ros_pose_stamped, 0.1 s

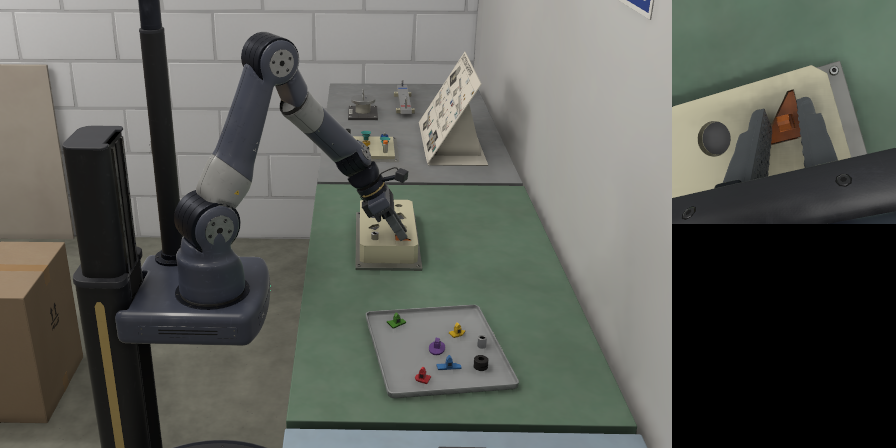R 484 225 73, 53 0 -85, 1 -100 1, 24. Base. Camera 399 -1549 930, -4 90 -43, 100 4 0
pose: {position: {x: 0.4839, y: 0.2251, z: 0.0729}, orientation: {x: 0.961, y: 0.004, z: 0.277, w: 0.001}}
gripper: {position: 0.0237}
base: {forward: 0.0000, left: 0.0000, turn_left: 0.000}

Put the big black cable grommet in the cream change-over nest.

pose: {position: {x: 0.4845, y: 0.2251, z: 0.0782}, orientation: {x: 0.961, y: 0.004, z: 0.277, w: 0.001}}
